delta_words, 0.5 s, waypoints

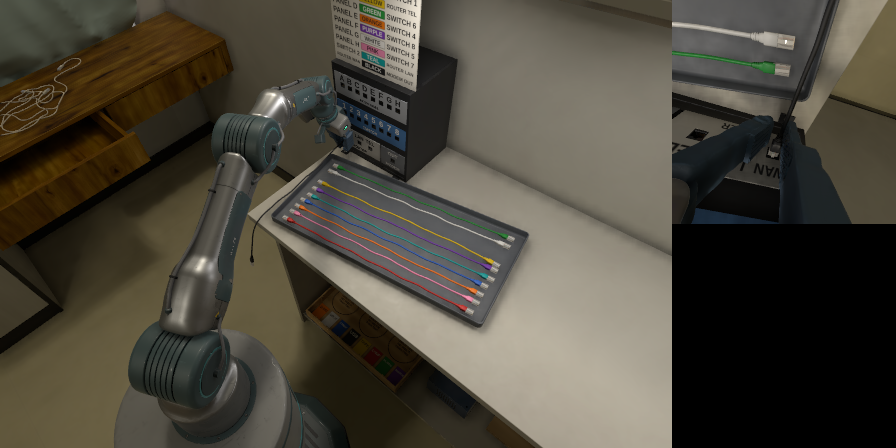R -58 873 1046, 22 94 27, -73 -2 68, 15. Base. Camera 1681, -7 77 64, 100 9 0

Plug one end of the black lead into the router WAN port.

R left 4 up 1 near 3 tipaway 0 B500500501
